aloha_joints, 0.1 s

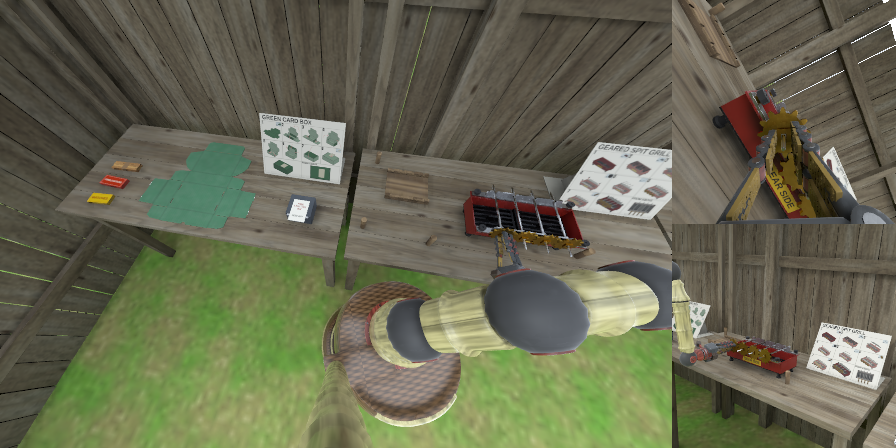R joints 93 29 60 83 108 87 -60, 267 -528 123, 93 -36 -1, -14 -38 92, 22. Torso joints 266. Base. Camera 35 171 919, 46 -8 -88, -18 -98 0
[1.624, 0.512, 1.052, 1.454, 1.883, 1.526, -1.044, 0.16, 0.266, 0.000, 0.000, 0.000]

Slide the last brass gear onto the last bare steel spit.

[1.616, 0.515, 1.052, 1.451, 1.890, 1.529, -1.045, 0.00, 0.266, 0.000, 0.000, 0.000]
